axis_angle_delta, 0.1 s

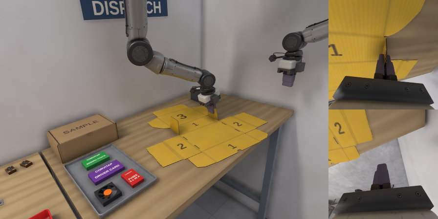R 192 -339 1043, 0 0 -100, 60 -80 0, 0. L 234 -24 903, 15 -21 -97, 58 -77 26, 2. Base. Camera -725 72 1321, 91 14 -39, 12 -99 -6

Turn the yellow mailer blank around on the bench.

right position: 0.0 0.0 0.0; rotation: 0.15 -0.11 -0.98 0.1; gripper: 0.0
left position: 0.0 0.0 0.0; rotation: 0.32 -0.21 0.92 0.1; gripper: 1.2
base: 0.0 0.0 0.0
